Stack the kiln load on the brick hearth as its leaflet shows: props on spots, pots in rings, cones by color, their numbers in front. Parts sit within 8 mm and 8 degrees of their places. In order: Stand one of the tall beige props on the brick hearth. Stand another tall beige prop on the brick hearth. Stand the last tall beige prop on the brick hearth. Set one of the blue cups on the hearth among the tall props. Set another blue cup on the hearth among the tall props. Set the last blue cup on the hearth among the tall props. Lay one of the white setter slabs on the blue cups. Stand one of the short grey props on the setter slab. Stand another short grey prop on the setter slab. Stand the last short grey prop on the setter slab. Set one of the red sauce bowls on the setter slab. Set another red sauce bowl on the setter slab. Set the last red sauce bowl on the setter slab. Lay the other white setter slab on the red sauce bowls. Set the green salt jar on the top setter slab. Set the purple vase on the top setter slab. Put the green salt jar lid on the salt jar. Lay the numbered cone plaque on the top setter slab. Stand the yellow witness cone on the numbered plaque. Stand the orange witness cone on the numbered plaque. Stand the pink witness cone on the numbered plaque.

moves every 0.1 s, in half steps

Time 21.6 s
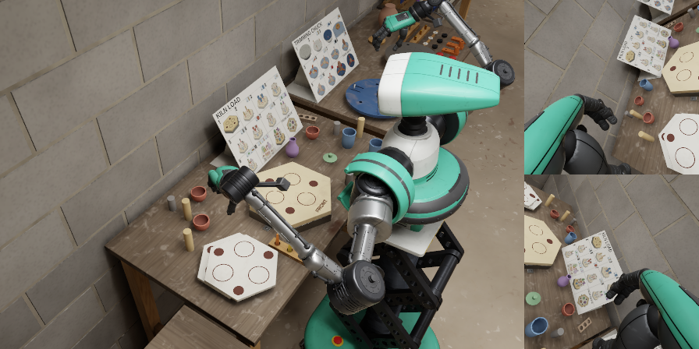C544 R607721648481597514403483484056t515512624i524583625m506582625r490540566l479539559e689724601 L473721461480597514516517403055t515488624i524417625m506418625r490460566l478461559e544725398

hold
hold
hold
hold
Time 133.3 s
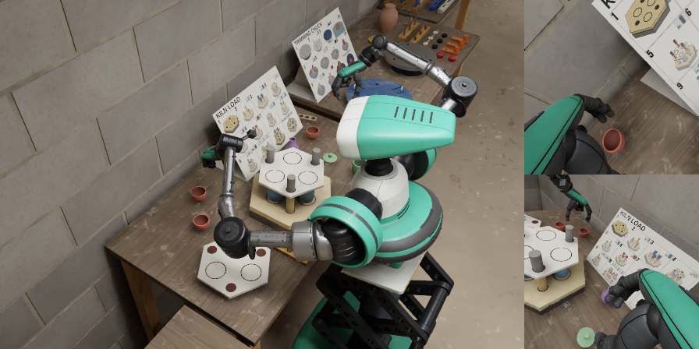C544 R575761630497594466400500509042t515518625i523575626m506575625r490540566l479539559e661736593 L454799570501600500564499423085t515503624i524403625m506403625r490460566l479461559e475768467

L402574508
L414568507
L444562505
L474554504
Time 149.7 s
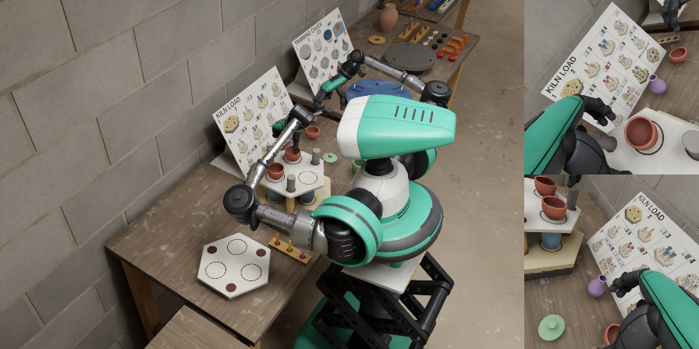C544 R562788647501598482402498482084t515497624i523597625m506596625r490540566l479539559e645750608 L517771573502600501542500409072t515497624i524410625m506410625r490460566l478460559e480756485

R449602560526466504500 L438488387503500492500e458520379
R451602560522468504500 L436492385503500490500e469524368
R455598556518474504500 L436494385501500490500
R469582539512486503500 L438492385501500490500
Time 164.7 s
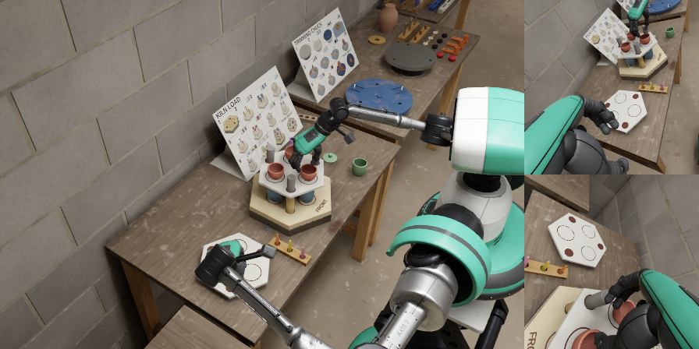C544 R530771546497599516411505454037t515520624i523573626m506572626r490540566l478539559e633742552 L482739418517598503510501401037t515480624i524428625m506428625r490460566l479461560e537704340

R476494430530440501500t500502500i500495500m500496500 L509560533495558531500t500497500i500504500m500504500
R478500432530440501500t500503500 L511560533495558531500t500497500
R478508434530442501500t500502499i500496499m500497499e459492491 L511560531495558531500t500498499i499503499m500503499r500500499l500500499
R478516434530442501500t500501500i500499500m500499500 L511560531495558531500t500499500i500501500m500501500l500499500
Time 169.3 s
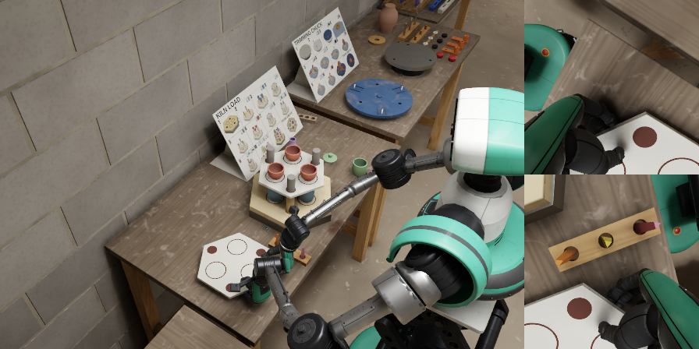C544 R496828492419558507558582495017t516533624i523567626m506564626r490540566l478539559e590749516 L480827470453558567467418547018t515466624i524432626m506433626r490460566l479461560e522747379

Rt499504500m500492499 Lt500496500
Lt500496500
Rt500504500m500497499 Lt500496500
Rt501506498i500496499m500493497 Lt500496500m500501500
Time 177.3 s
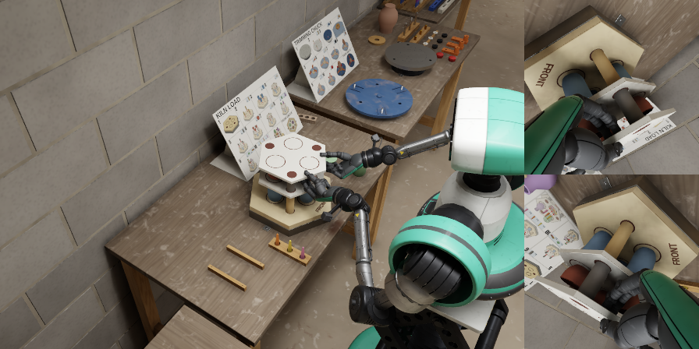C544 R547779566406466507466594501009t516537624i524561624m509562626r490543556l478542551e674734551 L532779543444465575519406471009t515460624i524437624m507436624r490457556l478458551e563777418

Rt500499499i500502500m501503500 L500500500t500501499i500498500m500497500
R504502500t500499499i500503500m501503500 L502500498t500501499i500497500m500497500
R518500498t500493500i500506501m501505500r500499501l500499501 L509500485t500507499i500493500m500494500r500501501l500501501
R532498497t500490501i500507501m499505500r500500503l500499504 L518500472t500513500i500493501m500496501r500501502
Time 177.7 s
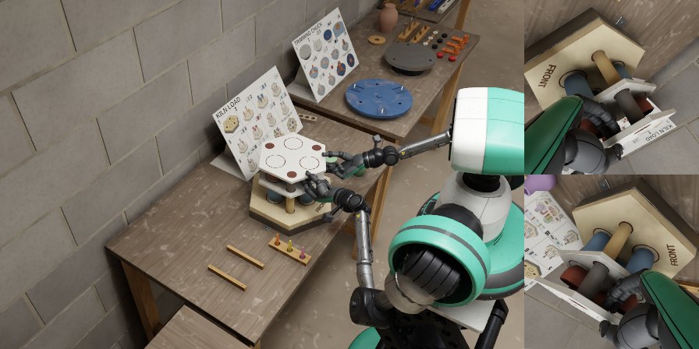C544 R549780565406466507466594501018t515533624i524565625m510566626r490543556l478541552e675733551 L533779541444465575519406471017t515464623i524432624m507431624r490458556l478459551e564777417

R544498496t500490501i500505501m498503500r500499504l500499503 L527498464i500496501m500498501r500502506l500501504
R550498496t500495500i500501500m497501499r500497505l501498506 L531496459i500500501m500502501r500501504l501503505
R552498496i500499500r500498506l500500503 L531498459t500502501i500502501r500502504l501502506
R546498496l500500503 L527500462i500503500m500502500r500502503l500500503
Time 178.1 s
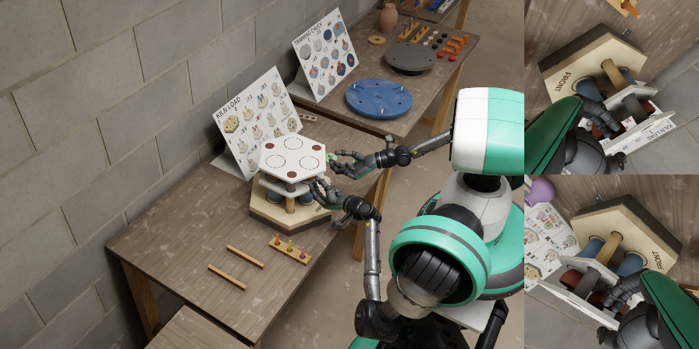C544 R559779565406466507466594501027t515526624i524568625m507568625r490540563l478540557e679725551 L539779533444465575519406471028t515474624i524430625m507432625r490460562l479461557e566779410

R528498498r500501503l500500502 L516498477i500503500r500502503l500499503
Rm500499500r500500502l501499502 Lm500501500r500500502l500500502
Rl501500501 Lr500500502l501500502
Rl501500501 Lr500499501
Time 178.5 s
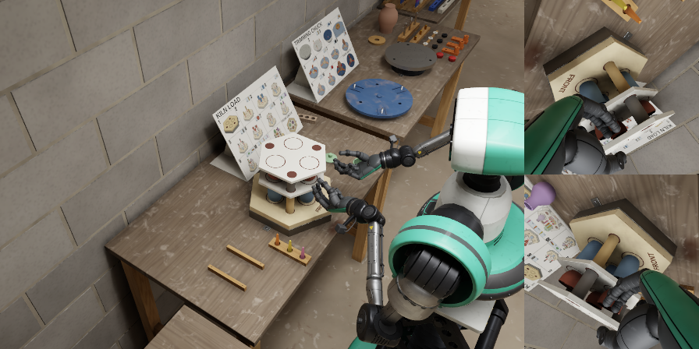C544 R562779564406466507466594501026t515526624i524568625m507567625r490540566l479539559e681722551 L541779531444465575519406471025t515473625i524433625m507433625r490461565l479461559e567780407

R500498500 Lr500499501
L502498500r500499501e466490503
Le429478510
Le413468515
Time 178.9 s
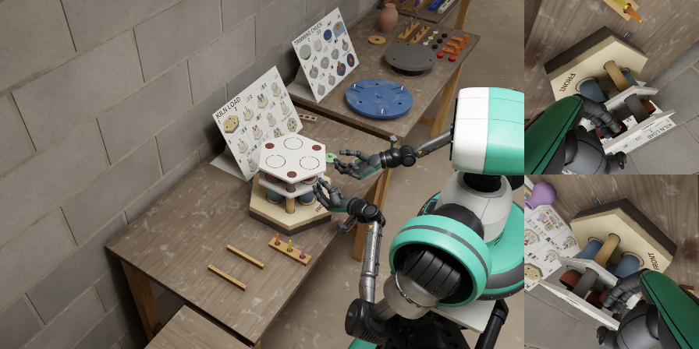C544 R562779564406465507465594501026t515526624i524568625m507567625r490540566l479539559e681721551 L541778531444465575519406471025t515473625i524433625m507433625r490460566l479460559e560778408

Le415462519
Le420456525
Le424450528
L500500500e430446532
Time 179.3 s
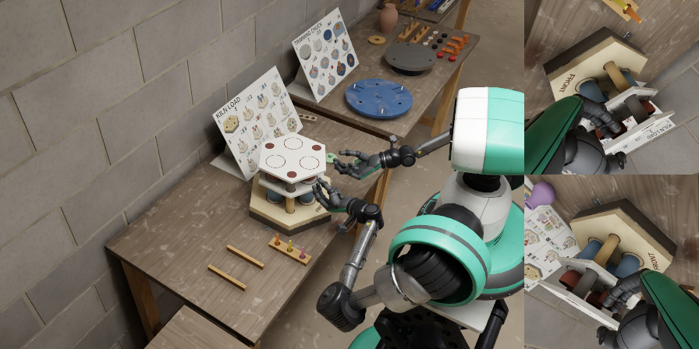C544 R562779564406465507465594501026t515526624i524568625m507567625r490540566l479539559e681722551 L541778531444465575520406471025t515473625i524433625m507433625r490460566l479460559e543769413

Le437442535
Le445438539
Le451434542
Le458430544
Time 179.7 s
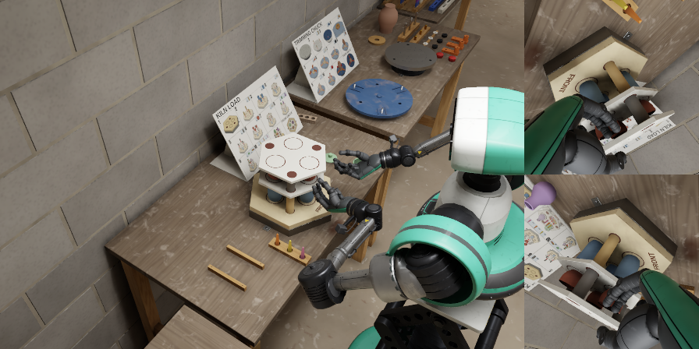C544 R562779564406465507465594501026t515526624i524568625m507567625r490540566l479539559e681721551 L541779531444465575520407471025t515473625i524433625m507433625r490460566l479460559e531756421

Le466428547
Le472426549
Le480424552
Le488424553
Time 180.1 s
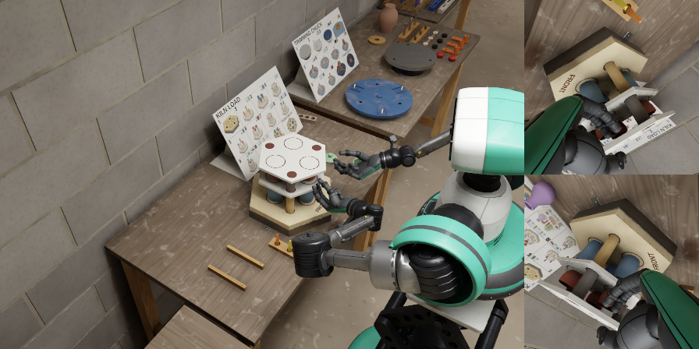C544 R562779564406465507465594501026t515526624i524568625m507567625r490540566l479539559e681722551 L541779531444464575520407470025t515473625i524433625m507433625r490460566l479460559e525741432

L500500502500500498500e499422554
R502502504498504502500t500495500i500505500m500505500 L497496492500500496500e500422544
R513514515493514507500t500489500i500510500m500511500 L483480465497498492500e480428506
R520524522483526511500t500485500i500515500m500516500 L471468438495492482500e461446463
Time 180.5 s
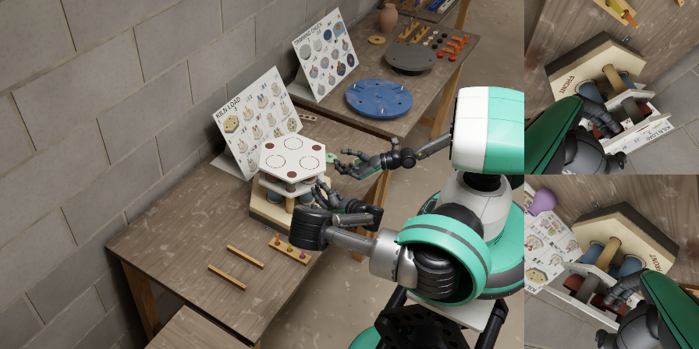C544 R564781567408463515462593500039t515520624i524574625m507574625r490540566l479539559e681722551 L538776526442468575516405472025t515473625i524433625m507433625r490460566l479460559e523725439

R520524522473538516500t500482500i500517500m500518500 L461458419493482464500e448456428
R516520519465548519500t500482500i500518500m500518500 L461452415492470453500e451464418
R515518517463554519500t500485500i500514500m500514500 L466452425492458453500e466476435
R515518517463556519500 L470456434493450458500e483490459
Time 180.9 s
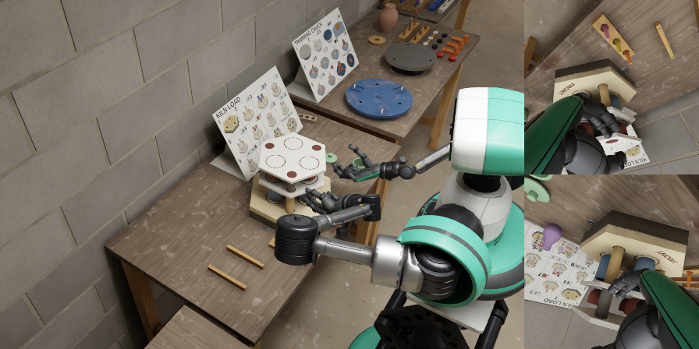C544 R568785573426459553449586494080t515500624i524594625m507595625r490540566l479539559e680730549 L530768509420494560491403478025t515473625i524433625m507433625r490460566l479460559e514717424

R514520519461556519500 L473460440497444464500e490500473
R511520517461554519500 L471462442501440468500e494506480
R509514517461552519500 L467462443504438472500
R509512517459552517500 L465462441506436473500
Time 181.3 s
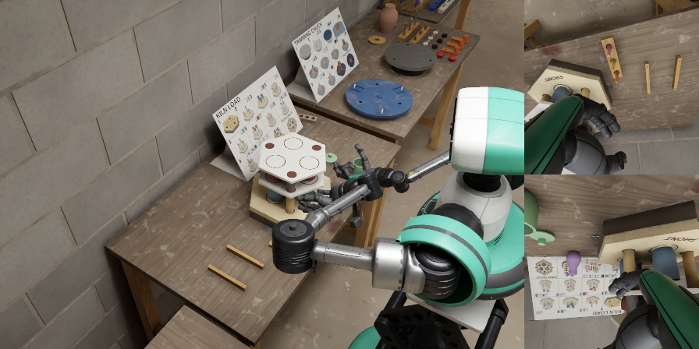C544 R571790578458471586435576494084t515497624i524596625m507596625r490540566l479539559e677740546 L523761495403514522480406471025t515473625i524433625m507433625r490460566l479460559e512716419

R510512519457552518500 L465462439512436473500
R510512521455550518500 L463464439516438475500
R510510523455548516500 L463464439518438476500e491482463
R510508523453546516500 L461464439518438476500e488452455
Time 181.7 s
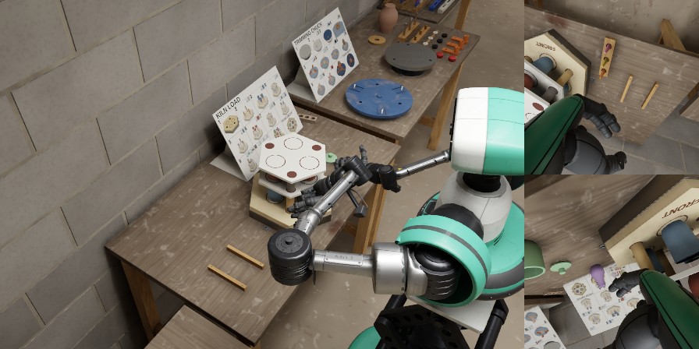C544 R575793583495499600424565497084t515497624i524596625m507596625r490540566l479539559e673747544 L516754480407533481480415451025t515473625i524433625m507433625r490460566l479460559e510716412

R510510525451546516500 L461462439522440476500e489438443
R510510525449544518500 L461462439526442476500e492454426
R512510527447540518500 L461462437528444476500e497478420
R514506529446536521500 L460460435530444473500
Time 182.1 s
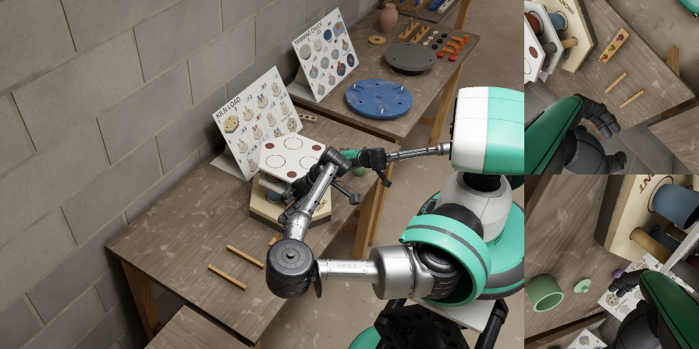C544 R579797589522536590416554499084t515497624i524596625m507596625r490540566l479539559e669749544 L508747466429554455490429430025t515473625i524433625m507433625r490460566l479460559e508707397

R514508529446534521500 L460462433530446473500
R515508531446532523500 L458462431532448473500
R517512533444530525500 L458464431534450471500
R521512532442526527500 L458464429536454469500
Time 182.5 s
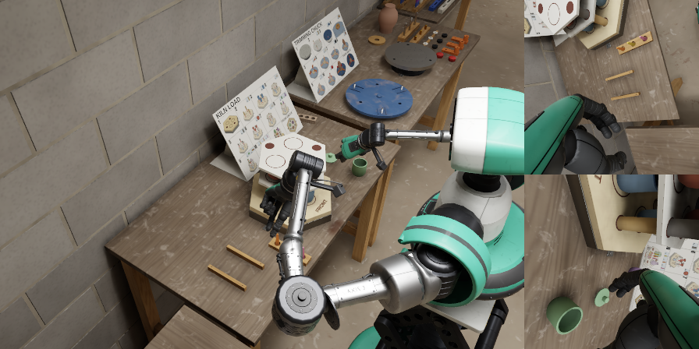C544 R582801594530573562408538501084t515497624i524596625m507596625r490540566l479539559e670746546 L501740452462578451507449414025t515473625i524433625m507433625r490460566l479460559e512707376

R521512532442524529500 L460464429538456469500
R521512532444522531500 L460464427540456469500
R523514534445520535500 L460464425541460466500
R525514536447516539500e507510491 L460464425543466464500
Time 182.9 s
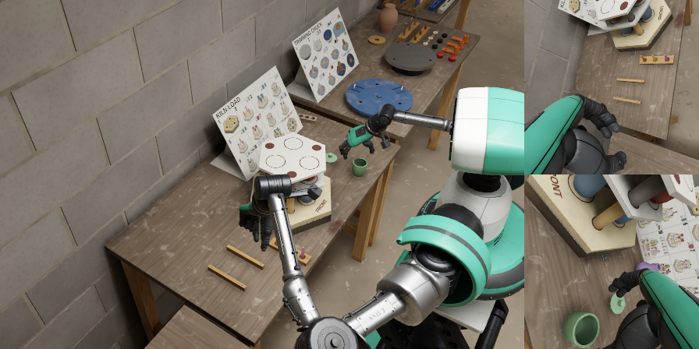C544 R586804600517596523401516504084t515497624i524596625m507596625r490540566l479539559e673742547 L493733437496596471524473407025t515473625i524433625m507433625r490460566l479460559e522707355

R527518538453514536500 L460466425545470462500
R527528536462512527500 L457466419545472462500
R518540525477508516500 L450462408543474464500
R509544513 L450460404540478469500
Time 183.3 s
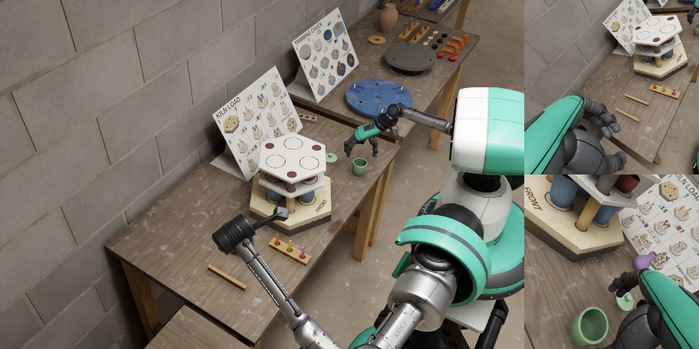C544 R591811605500600499400500509084t515497624i524596625m507596625r490540566l479539559e670748545 L485725420525597505539495408025t515473625i524433625m507433625r490460566l479460559e536706341

R502528504 L457464415526486480500
L469474438511494489500
R500502500 L485486469
R500502502500500500500
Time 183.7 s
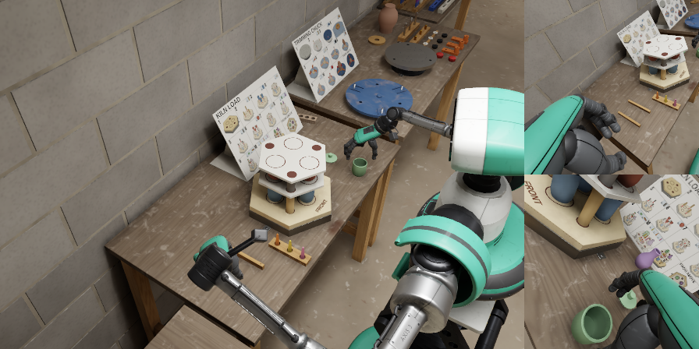C544 R591813606500600500400500509084t515497624i524596625m507596625r490540566l479539559e668749545 L479721409531594515542500409025t515473625i524433625m507433625r490460566l479460559e539705338

hold
hold
hold
hold
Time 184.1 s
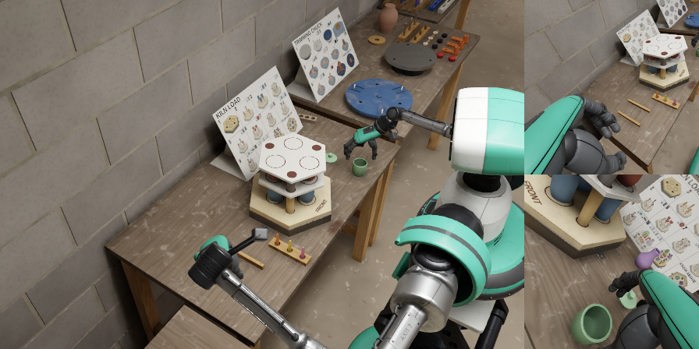C544 R591814606500600500400500509084t515497624i524596625m507596625r490540566l479539559e668750545 L480721410531594514542500409025t515473625i524433625m507433625r490460566l479460559e539705338

L500500498
hold
hold
R504516498t500503500i500499500m500499500
R506534496t500507500i500495500m500495500
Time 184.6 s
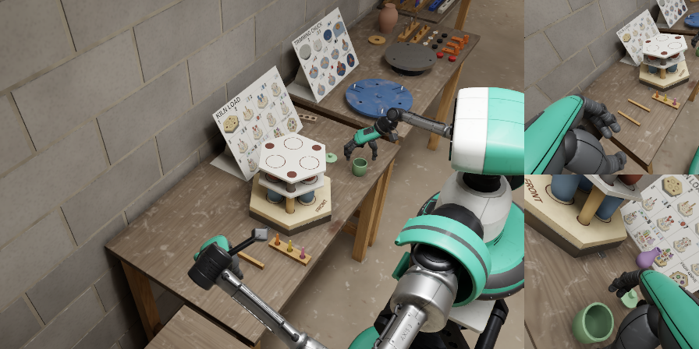C544 R591816606500600500400500509082t515498624i524595625m507596625r490540566l479539559e668750544 L479721409531594514542500409025t515473625i524433625m507433625r490460566l479460559e539705338

R504546496
R500544498t500506500i500495500m500495500
R500542500t500506500i500495500m500495500
R500536500t500506500i500495500m500495500
